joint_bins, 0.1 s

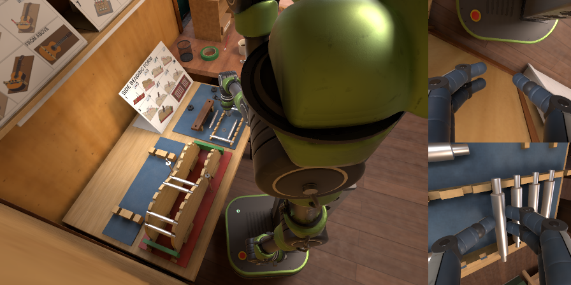R joints 74 -16 90 9 -84 39, 134 -495 848, -18 -40 -90, -38 -81 44, 10, tips 0 -13 144, 12 14 146, -12 14 146. L joints -3 -17 40 2 -63 1, 34 220 661, 0 0 -100, -100 0 0, 34, tips 0 26 146, 12 -25 147, -12 -25 147. Torso joints 841. Base. Camera 167 391 1846, 6 -56 -83, -99 4 -10

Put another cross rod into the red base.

115 126 136 133 122 142 0 128 129 127 128 127 128 128 128 127 128 128 128 128 128 128 69 128 128 128 128 128 128 128 128 128 128 128 128 128
